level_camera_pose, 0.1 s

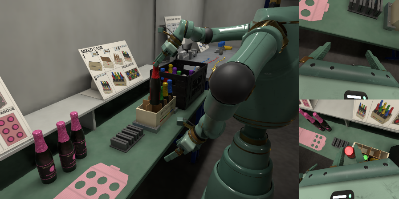R 32 240 963, -64 77 -2, -4 0 100, 30. L 104 526 661, -56 77 32, 49 -1 87, 110. Base. Camera 610, 0 41 91, 100 -1 0
R508560491436577498496500600030 L526632415444577532549499587110 B500500500

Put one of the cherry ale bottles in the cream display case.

R508560491436577498496500600001 L526631415
